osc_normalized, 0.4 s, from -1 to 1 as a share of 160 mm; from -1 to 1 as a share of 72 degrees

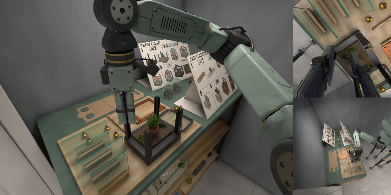R 591 141 196, 0 0 -100, 83 -55 0, 28. Base. Camera 312 295 444, 66 -53 -53, -63 -77 -1

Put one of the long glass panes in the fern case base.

[0.000, 0.306, -0.060, -0.002, 0.004, 0.367, 0.53, 0.000, 0.000, 0.000]
